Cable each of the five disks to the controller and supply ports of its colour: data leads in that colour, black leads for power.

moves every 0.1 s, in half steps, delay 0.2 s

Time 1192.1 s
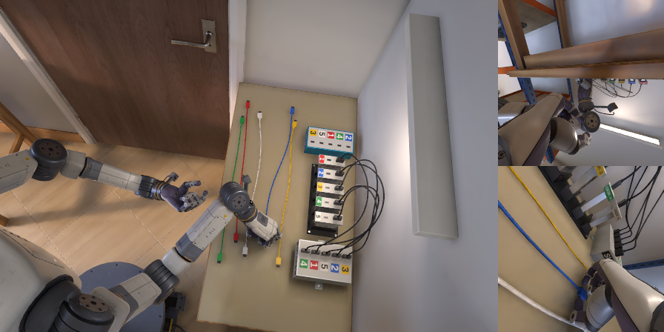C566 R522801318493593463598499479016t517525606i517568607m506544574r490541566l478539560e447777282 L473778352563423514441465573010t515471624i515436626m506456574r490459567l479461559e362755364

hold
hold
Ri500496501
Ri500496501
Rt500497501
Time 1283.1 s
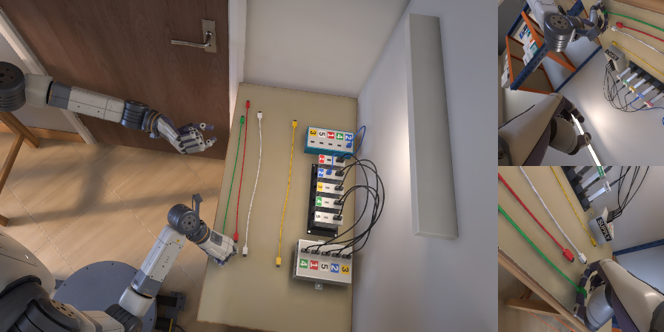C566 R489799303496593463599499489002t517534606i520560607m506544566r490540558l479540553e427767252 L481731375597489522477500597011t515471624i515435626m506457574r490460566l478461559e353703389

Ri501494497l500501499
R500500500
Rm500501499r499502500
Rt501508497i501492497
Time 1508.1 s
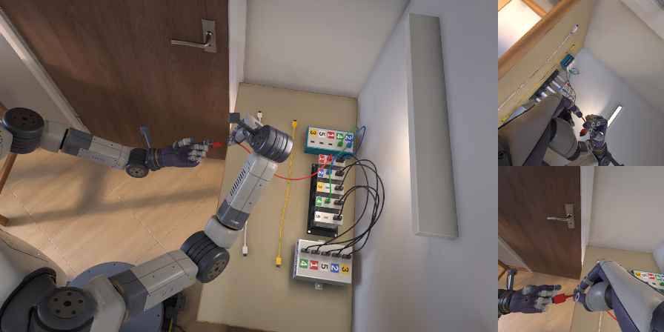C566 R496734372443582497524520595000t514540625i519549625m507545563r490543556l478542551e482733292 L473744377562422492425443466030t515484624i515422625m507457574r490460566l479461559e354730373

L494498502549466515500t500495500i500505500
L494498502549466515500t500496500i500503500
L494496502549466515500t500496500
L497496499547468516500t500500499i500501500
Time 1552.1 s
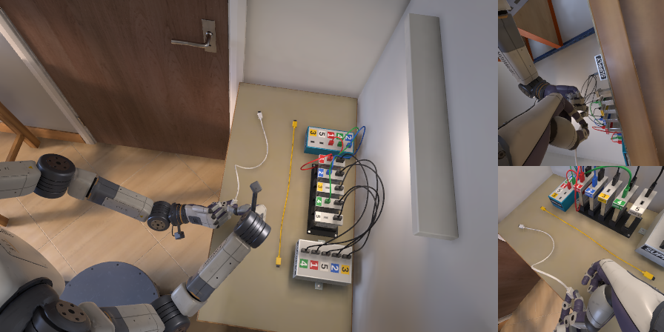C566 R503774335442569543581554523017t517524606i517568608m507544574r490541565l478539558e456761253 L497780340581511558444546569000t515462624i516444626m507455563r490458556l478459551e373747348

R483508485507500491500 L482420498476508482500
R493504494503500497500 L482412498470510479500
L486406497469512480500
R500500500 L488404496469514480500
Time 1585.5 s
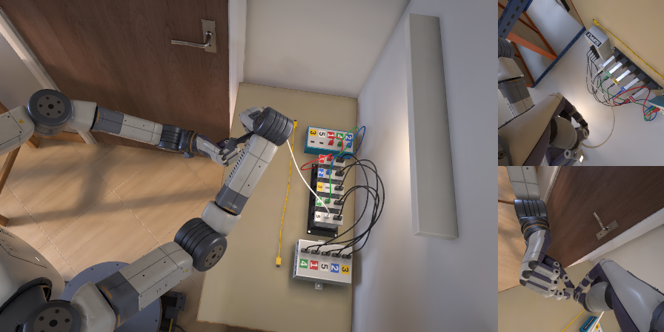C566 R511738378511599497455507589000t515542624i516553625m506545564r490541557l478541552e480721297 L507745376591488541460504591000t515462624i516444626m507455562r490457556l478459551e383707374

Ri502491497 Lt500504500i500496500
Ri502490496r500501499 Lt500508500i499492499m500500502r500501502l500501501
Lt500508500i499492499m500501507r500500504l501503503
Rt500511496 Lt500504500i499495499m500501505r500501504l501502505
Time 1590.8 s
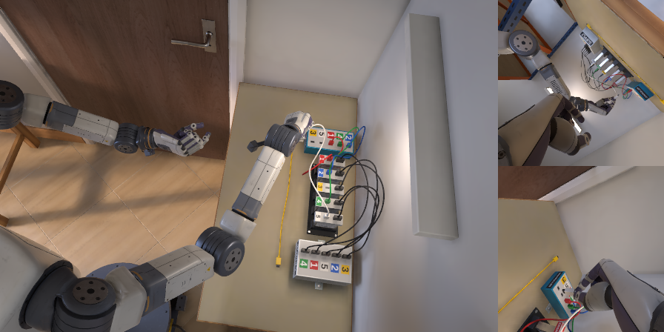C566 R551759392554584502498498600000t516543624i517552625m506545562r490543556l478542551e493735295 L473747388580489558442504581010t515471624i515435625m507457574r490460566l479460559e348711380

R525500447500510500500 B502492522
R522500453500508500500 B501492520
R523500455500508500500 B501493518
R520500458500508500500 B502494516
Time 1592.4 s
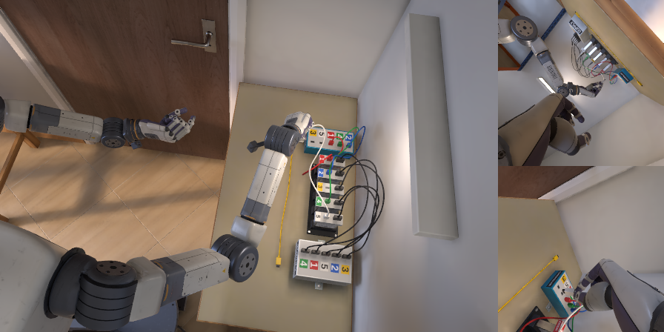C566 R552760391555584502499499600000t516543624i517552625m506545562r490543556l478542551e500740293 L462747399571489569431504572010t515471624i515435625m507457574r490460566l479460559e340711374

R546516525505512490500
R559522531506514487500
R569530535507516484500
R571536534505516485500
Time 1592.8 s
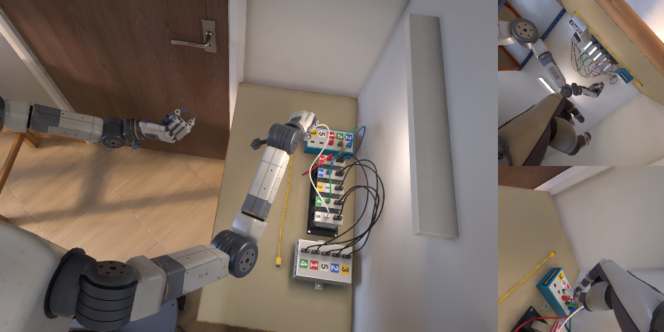C566 R558762395559581500505497600000t516543624i517552625m506545562r490543556l478542551e499738298 L462747399571489569431504572010t515471624i515435625m507457574r490460566l479460559e340711374

R554550524505510490500
R534556510502504495500
R513552501
R506536500
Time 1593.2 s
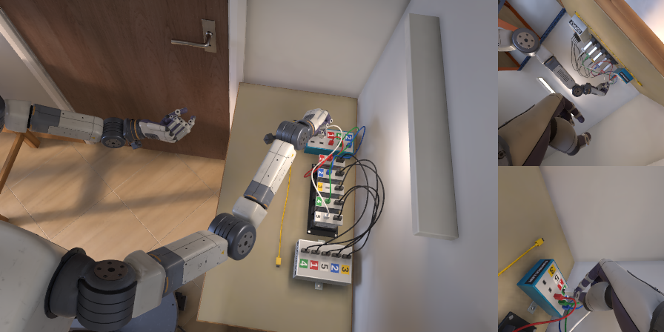C566 R571770400565576497513493599000t516543624i517552625m506545562r490543556l478542551e497734307 L462747399571489569431504572010t515471624i515435625m507457574r490460566l479460559e340711374

R502520499
hold
hold
hold
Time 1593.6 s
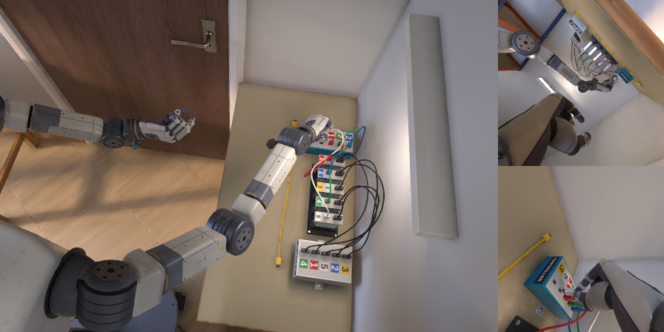C566 R572776400565576497513493599000t516543624i517552625m506545562r490543556l478542551e497734308 L462747399571489569431504572010t515471624i515435625m507457574r490460566l479460559e340711374

hold
R498502501499500498500
R496504500500498496500
R496506500
R497504499
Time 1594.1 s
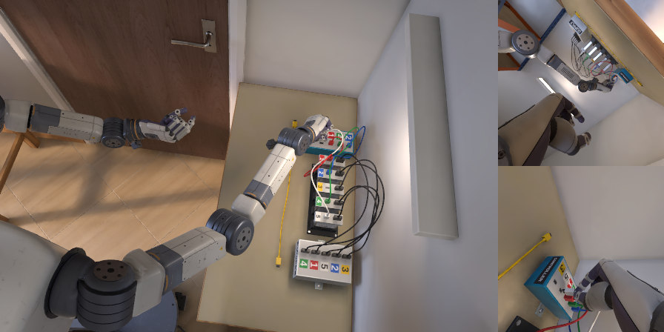C566 R572777400566575497512493599000t516543624i517552625m506545562r490543556l478542551e496734308 L462747399571489569431504572010t515471624i515435625m507457574r490460566l479460559e340711374

R500502500
R500504500
R500506500
hold
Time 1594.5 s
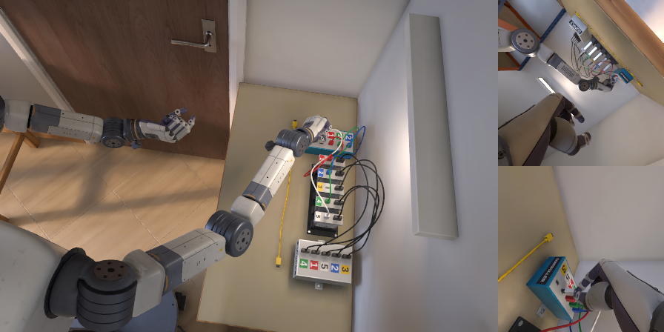C566 R572778400567575498512493599000t516543624i517552625m506545562r490543556l478542551e496735307 L462747399571489569431503572010t515471624i515435625m507457574r490460566l479460559e340711374

R500506500t500510497i501490497
R500508500
hold
Rt501513495i502489495
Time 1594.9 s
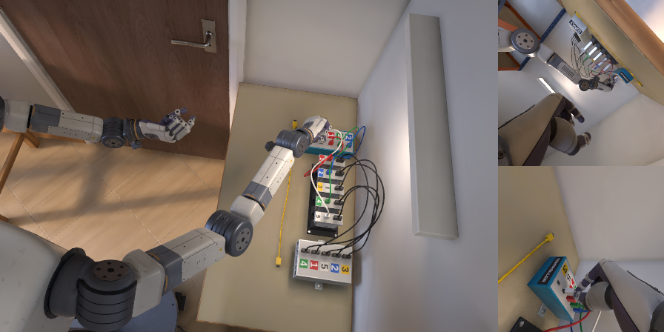C566 R572778400567574498512492599000t515542625i516552626m506545562r490543556l478542551e496735308 L462747399571488569431504572010t515471624i515435625m507457574r490460566l479460559e340711374

Rt501514495i502487495
Rt501516494i503486494
Rt501515494
hold
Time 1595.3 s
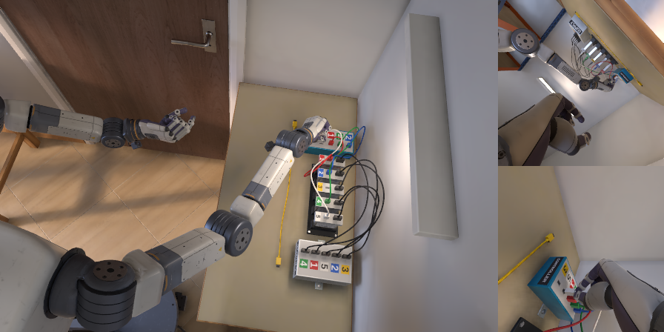C566 R572778400567574498512492599000t515543625i517552626m506545562r490543556l478542551e496735308 L462747399571488569431504572010t515471624i515435625m507457574r490460566l479460559e340711374

Ri501485494
hold
hold
R501512497t502516493i503484493
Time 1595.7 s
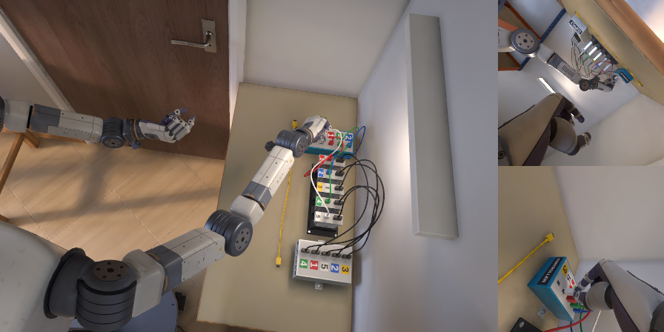C566 R572778400567574498512492599000t515543624i517552626m506545562r490543556l478542551e496735308 L462747399571489569431504572010t515471624i515435625m507457574r490460566l479460559e340711374

R500518496t502518493i503483493
R500524496
R500532494
R502534495i499483492
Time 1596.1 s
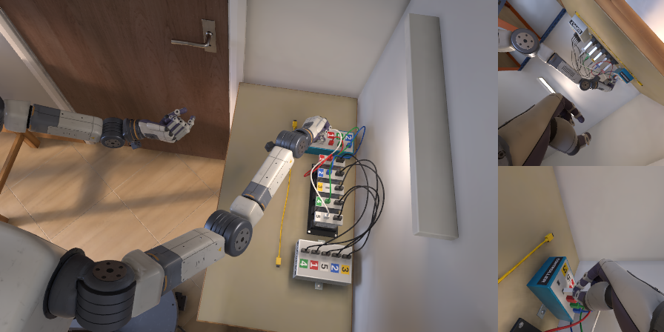C566 R572778400567574499512491599000t517543624i521552626m506545562r490543556l478542551e496735308 L462747399571488569431504572010t515471624i515435625m507457574r490460566l479460559e340711374

R502532495
hold
hold
hold
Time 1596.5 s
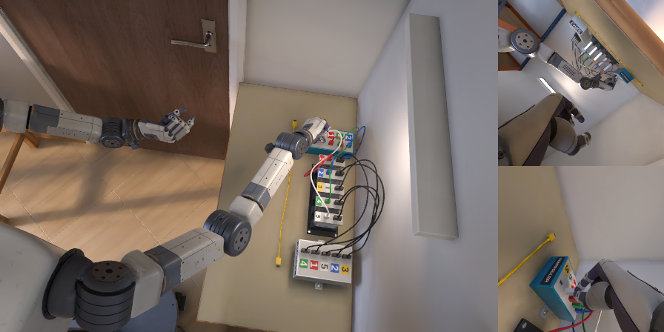C566 R572780400568574499512491599000t516543624i518552626m506545562r490543556l478542551e496735308 L462747399571488569431504572010t515471624i515435625m507457574r490460566l479460559e340711374

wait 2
R501512497498500501500
R500498500500500500500
R501498502
R500500500t501517493
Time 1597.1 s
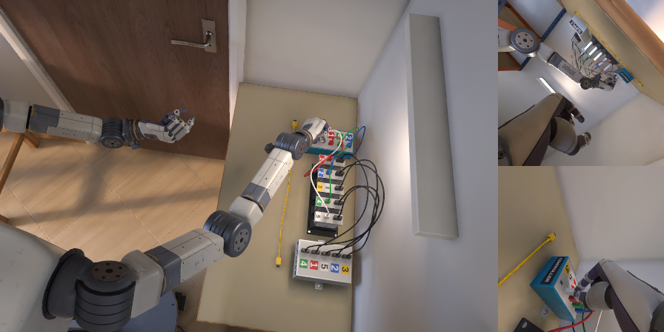C566 R572779400568574499511491599000t516543624i519552626m506545562r490543556l478542551e496736307 L462747399571489569431504572010t515471624i515435625m507457574r490460566l479460559e340711374

R500502500t500510495i500489495m500499503r500499502l500499501
Rt499496499i498501499m500499506r500499503l501497503
Rt499487500i497511500m500498508r500498508l501498507
Rt500486500i497514500m500500506r500499505
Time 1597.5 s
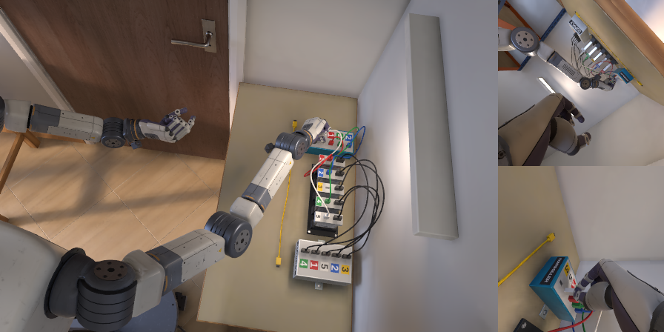C566 R572780400568574499512491599000t515542624i517552625m506544565r490542558l478540552e496736307 L462747399571488569431504572010t515471624i515435625m507457574r490460566l479460559e340711374

Rt500488500i497514500m500501504l500500504
Rt500495500i499506500m500500502r500500502l500500502
Rt500499500i500501500m500500502
R497500499r500500502
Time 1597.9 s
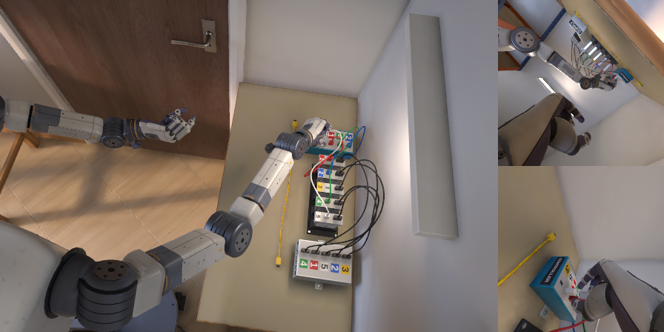C566 R572780400568574499511491599013t515528624i515566625m507544572r490541563l479539558e496736307 L462747399571489569431503572010t515471624i515435625m507457574r490460566l479460559e340711374

R481494501i500498500m500500502r500500502
R460486503
R436476506
R416468505
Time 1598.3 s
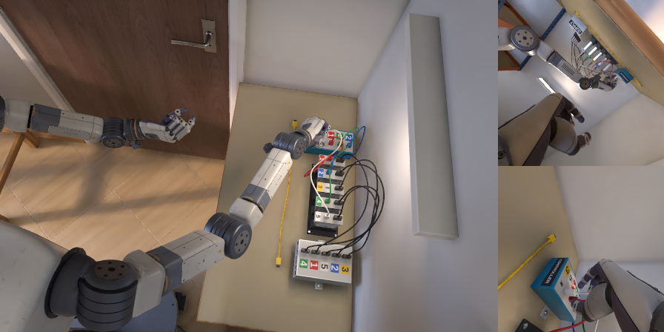C566 R568778400568574499511491599011t515528624i515565625m507544574r490541566l479539559e495738305 L462747399571489569431503572010t515471624i515435625m507457574r490460566l479460559e340711374

R400456502
R389448500501504502500
R390446500504520509500
R403454504508538516500
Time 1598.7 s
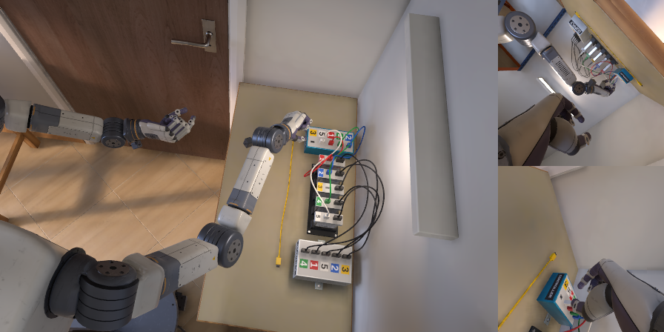C566 R549770401567574499512490599011t515528624i515564625m507544574r490541566l479539559e489746301 L462747399571489569431504572010t515471624i515435625m507457574r490460566l479460559e340711374

R425466510511550522500
R442478512511556524500
R461486509514558525500e464478557
R473490502518558523500e492474540
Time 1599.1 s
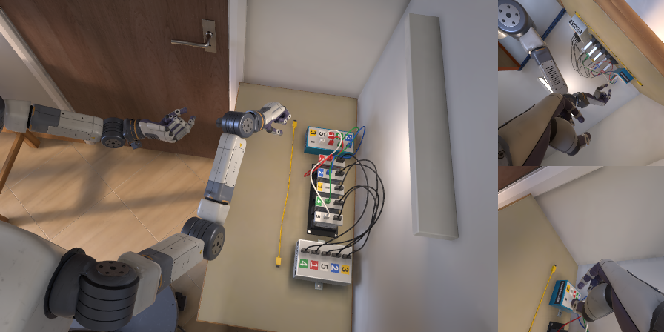C566 R532763402554583486543487589011t515528624i515564625m507544574r490541566l479539559e476748310 L462747399571488569431504572010t515471624i515435625m507457574r490460566l479460559e340711374

R490494491522556519500e502480523
R502500482528554517500e494494511
R513504473531552514500e501502497
R524508467532550511500e511508485
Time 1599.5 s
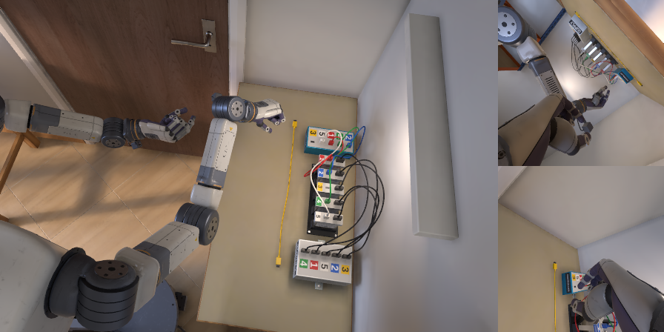C566 R529762400535592482575483564011t515528624i515564625m507544574r490541566l479539559e474744316 L462747399571489569431504572010t515471624i515435625m507457574r490460566l479460559e340711374

R531510464531546509500e511512479
R531512464530538505500
R527508470525530503500
R522506479518520502500
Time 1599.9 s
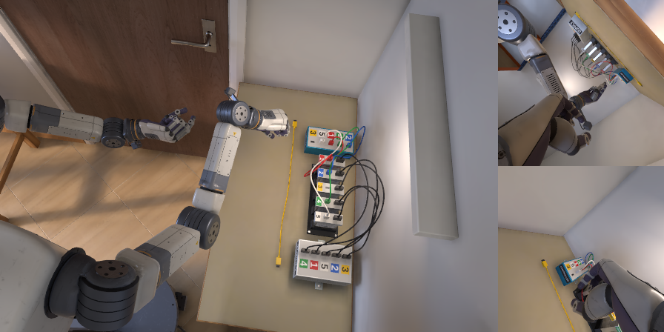C566 R533764394525597494592478532011t515528624i515564625m507544574r490541566l479539559e476747312 L462747399571489569431503572010t515471624i515435625m507457574r490460566l479460559e340711374

R513504489509512501500
hold
hold
hold
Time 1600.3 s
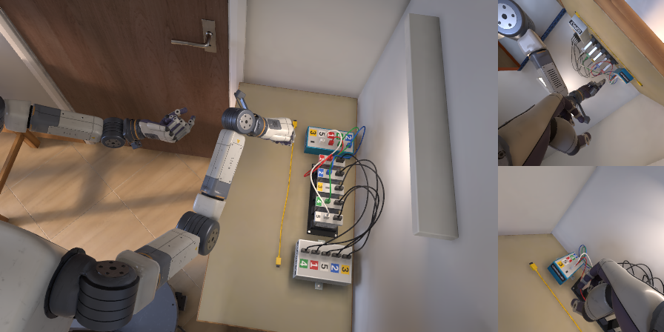C566 R536765391524597500595476521011t515528624i515564625m507544574r490541566l479539559e475748310 L462747399571489569431503572010t515471624i515435625m507457574r490460566l479460559e340711374

hold
R490502487498502501500
R483504472495506504500
R474508454491512505500
R467508442490516508500
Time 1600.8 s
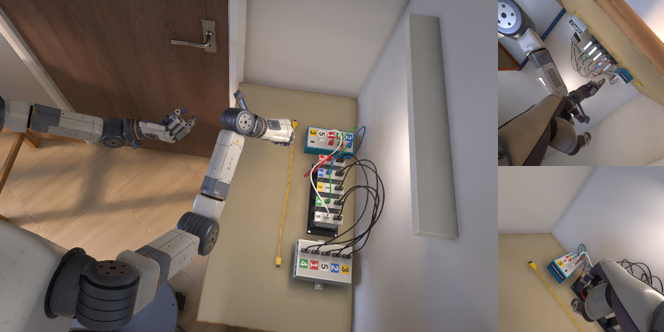C566 R534766389523597498595478520011t515528624i515564625m507544574r490541566l479539559e474749309 L462747399571489569431504572010t515471624i515435625m507457574r490460566l479460559e340711374

R460512430488518509500
R456514425488518509500
R459514428488518509500
R463512437490516508500
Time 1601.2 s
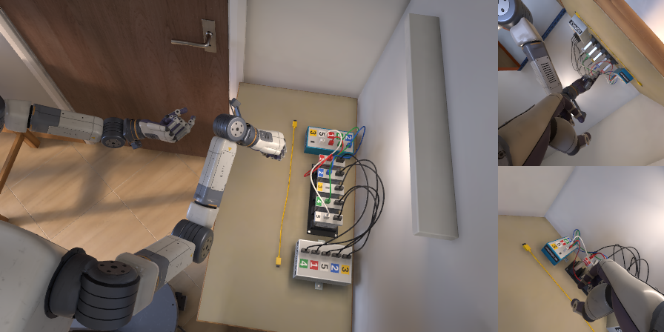C566 R527768375517598489598484510011t515528624i515564625m507544574r490541566l479539559e470754304 L462747399571489569431504572010t515471624i515435625m507457574r490460566l479460559e340711374

R473508453492512507500
R481506467493510505500
R491504482
hold
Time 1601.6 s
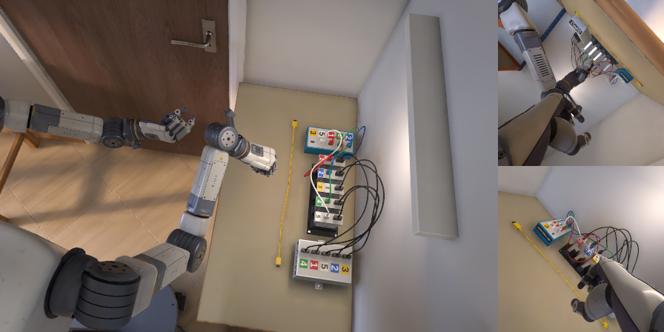C566 R520770365511598482599489501011t515528624i515564625m507544574r490541566l479539559e466757300 L462747399571489569431503572010t515471624i515435625m507457574r490460566l479460559e340711374

R500500500498500501500
hold
hold
B500502496
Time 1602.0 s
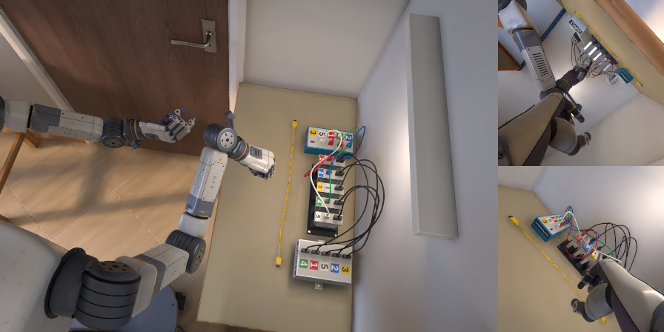C566 R520770364510598481599490500011t515528624i515564625m507544574r490541566l479539559e466757300 L462747399571489569431504572010t515471624i515435625m507457574r490460566l479460559e340711374

B499507484
B498514468
B497521452
R497498499 B496525440
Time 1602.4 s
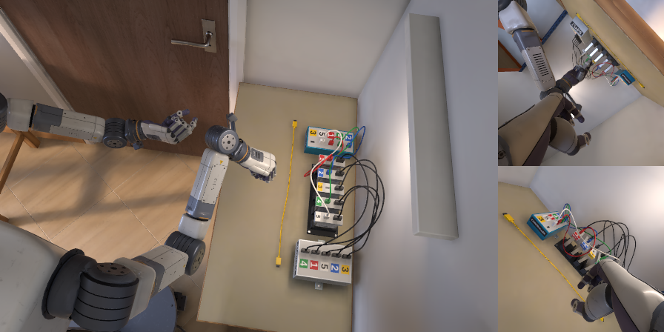C566 R522770358509598481599490496011t515528624i515564625m507544574r490541566l479539559e465757296 L466747396575489566434503575010t515471624i515435625m507457574r490460566l479460559e342711376

B494528434
B492529432
B492527435
B492522444
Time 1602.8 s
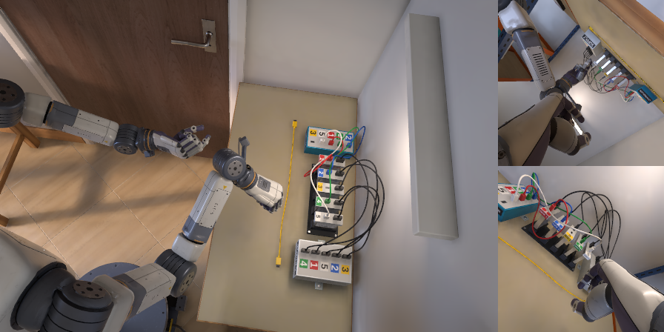C566 R525770331505598479597490477011t515528624i515564625m507544574r490541566l479539559e458757281 L478747379586489550450504586010t515471624i515435625m507457574r490460566l479460559e353711383

B492516456
B495510473
B498504489
hold
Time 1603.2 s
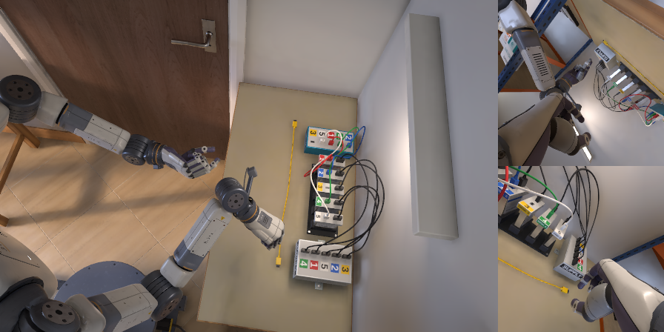C566 R524770310503598479593490464011t515528624i515564625m507544574r490541566l479539559e451757270 L484747364592488538462503592010t515471624i515435625m507457574r490460566l479460559e361711386

hold
hold
hold
hold
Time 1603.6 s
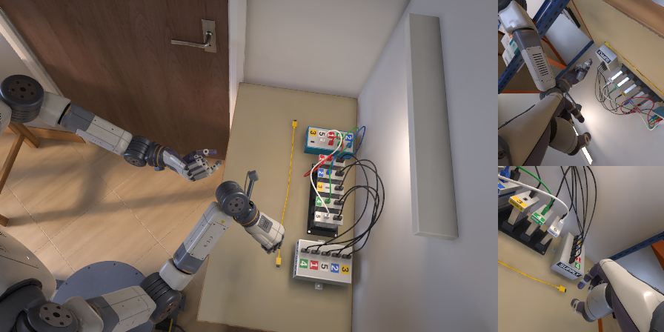C566 R525770310503598479593490464011t515528624i515564625m507544574r490541566l479539559e451757270 L484747364592489538462504592010t515471624i515435625m507457574r490460566l479460559e361711385

Rt500499501i500503501
Rt500490502i499514502
Rt500475502i499528501
Rt500466499i500534498
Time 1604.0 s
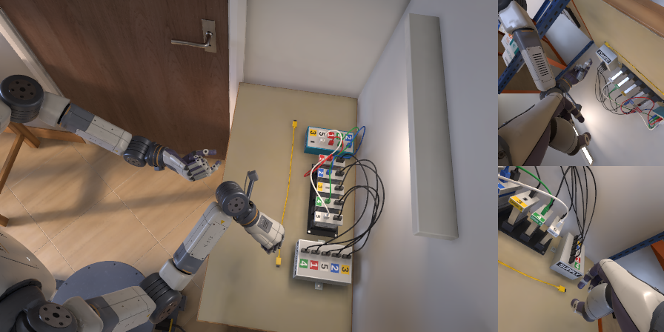C566 R524770310503598479593490464016t515526625i515569626m507544574r490541566l479539559e451757270 L484747364592489538462504592010t515471624i515435625m507457574r490460566l479460559e361711385

Rt500470497i501527497
hold
hold
hold
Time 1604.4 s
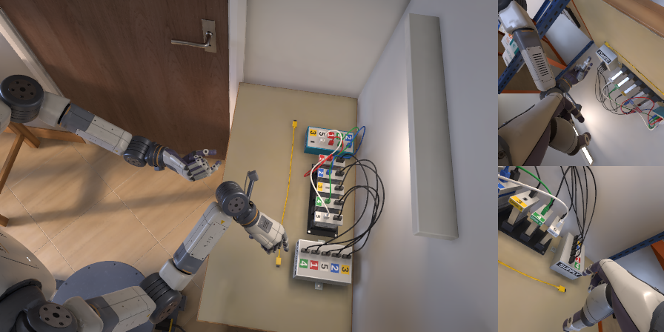C566 R524770310503598479593490464069t515490624i515605624m507544574r490541566l479539559e451757270 L484747364592489538462503592010t515471624i515435625m507457574r490460566l479460559e361711385

hold
R511522496500504504500t501504501i500495501
R522548491497510508500t501511501i500488501
R533570485495518515500t500514501i500488501
R536578477492524518500t500512497i500492498
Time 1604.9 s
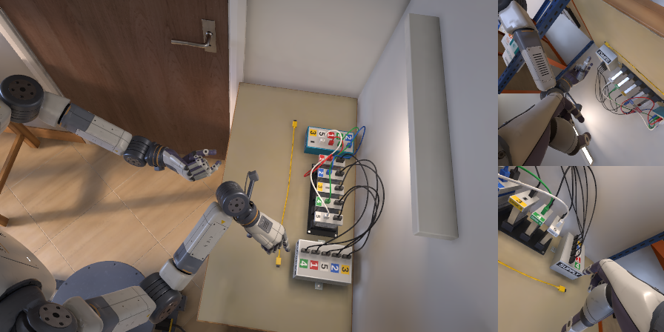C566 R526772310501598478592491462066t515491624i515600626m507544574r490541566l479539559e452757271 L484747364592488538462504592010t515471624i515435625m507457574r490460566l479460559e361711385

R524566469490528519500t500510492i500492490
R507548467489526515500t500512484i500489483
R498538477493516509500t501510485i501490484
R498538490495506504500t500504497i500499500
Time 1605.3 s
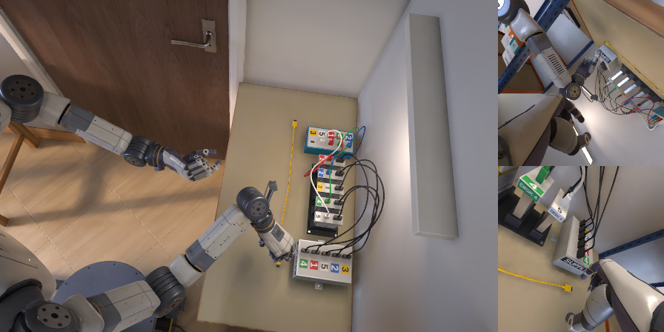C566 R531786304485595474585499448041t516508619i515584620m507544574r490541566l479539559e456753275 L484747364592489538462503592010t515471624i515435625m507457574r490460566l479460559e361711385

R499526498t500509497i501493499m500499497r500500498l500500499
Rt499501500i500498498m500499500r500499500l501500500
Rt500508497i501491493m500500498r500500498l500500499
Rt501512497i502488494m500500497r500500497l501500497
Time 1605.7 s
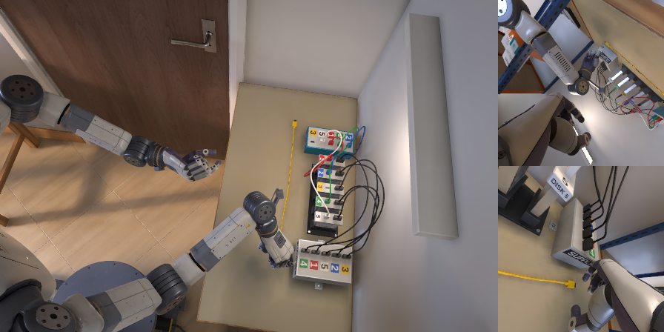C566 R530792302480594472583500444026t516518610i516575612m507544573r490541565l478539559e456753275 L484747364592489538462504592010t515471624i515435625m507457574r490460566l479460559e361711385

Rt501498497i500503499m500500501r500500501l500500501
Rt500494498
Rr500500502l500500502
Rr500500501
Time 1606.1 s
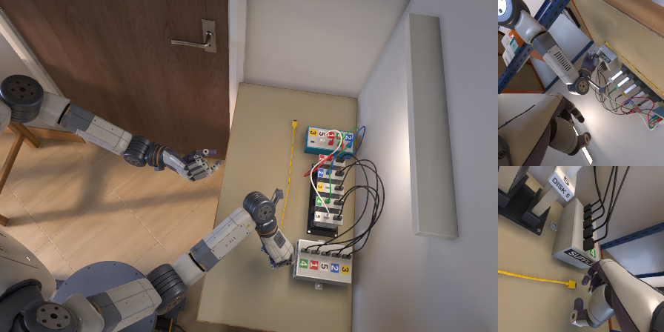C566 R530792302481594472583500444019t517523607i517571607m507543573r491540564l479539558e456753275 L484747364592489538462503592010t515471624i515435625m507457574r490460566l479460559e361711385

hold
R500500500500496500500i500499500
R502500499500486500500
R504500499498474501500
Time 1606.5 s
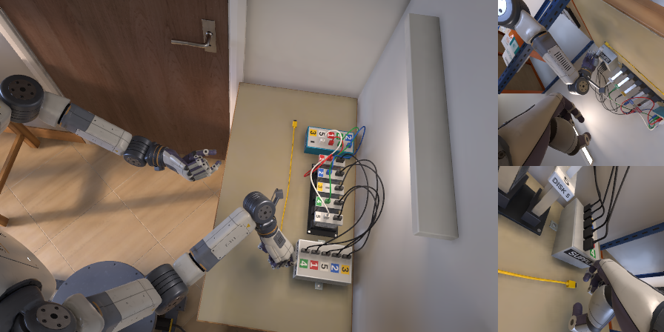C566 R530792302481594472583500444027t516518606i516576607m507543574r491540566l479539559e456753275 L484747364592489538462504592010t515471624i515435625m507457574r490460566l479460559e361711385

R504500499496464501500
R504500499496458501500
R506500498498456501500
R504500499498460501500
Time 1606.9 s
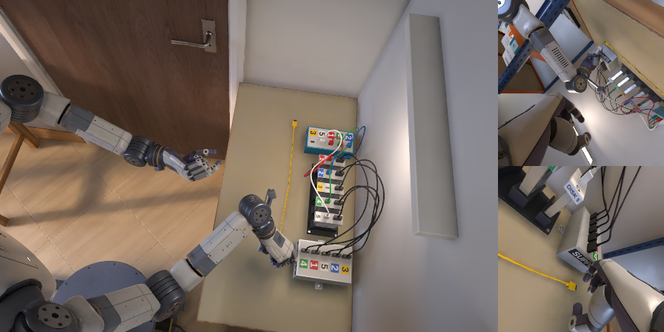C566 R531792302487593466593500464027t516518606i516576607m507543574r491540566l479539559e454756269 L484747364592489538462504592010t515471624i515435625m507457574r490460566l479460559e361711385

R504500499498468501500
R502502499500480500500
R502502499500492500500i500501500
hold
